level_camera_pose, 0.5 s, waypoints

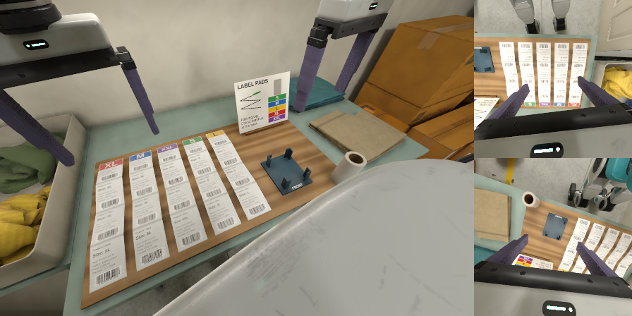R 187 198 357, 0 100 0, -83 0 -55, 128. L -217 209 222, 0 100 0, -83 0 -55, 128. Camera 503, 0 76 66, 100 0 0
R547549339500600500417500445128 L446552306500600500417500445128

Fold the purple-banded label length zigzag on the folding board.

R539549343500600500419500441128 L440552305500600500419500441128
